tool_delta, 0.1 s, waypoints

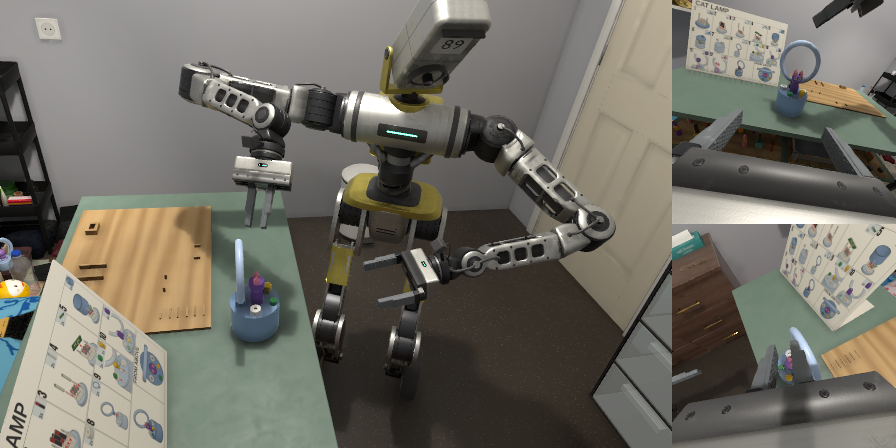R -107 529 771, -5 69 -72, -100 0 7, 19. L 145 670 777, -96 21 -19, -20 1 98, 110. Base. Camera 798, 5 56 83, 100 -9 0

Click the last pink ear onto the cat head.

done
